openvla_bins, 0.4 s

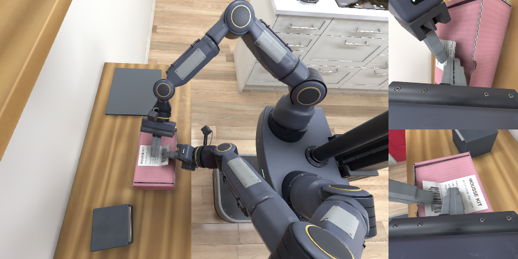R -141 84 670, -19 96 20, -98 -19 -1, 0. L -92 90 668, -84 3 55, 52 37 77, 0. Base. Camera 1614, 7 -43 -90

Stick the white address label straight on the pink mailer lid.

128 130 130 128 128 128 0 128 128 128 128 128 128 28 128 128 128
